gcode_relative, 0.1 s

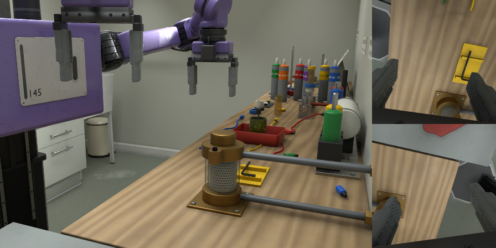R 445 -188 273, 0 -1 -100, -86 -50 0, 94. L 424 241 196, 1 0 -100, 99 15 1, 94. Base. Camera 833 -613 323, -48 85 -22, 87 50 0

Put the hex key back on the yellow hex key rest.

T2 G91 G1 X-1.0 Y-0.3 Z1.4
